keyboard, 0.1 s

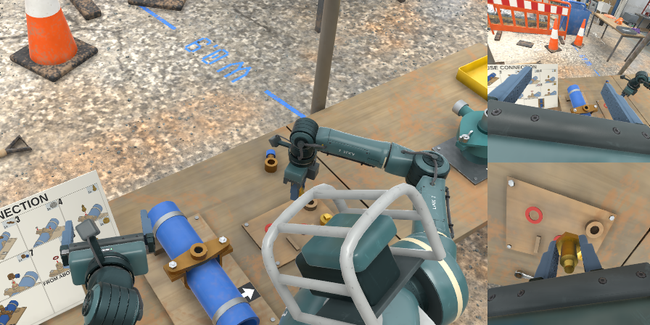R 163 1213 1088, 0 100 0, 45 0 90, 32. L -211 792 634, -21 29 93, 98 1 22, 110. Base. Camera 1327, 1 71 70, 100 -2 0

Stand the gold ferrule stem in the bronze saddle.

R> a18 r9 s16 q1 x32
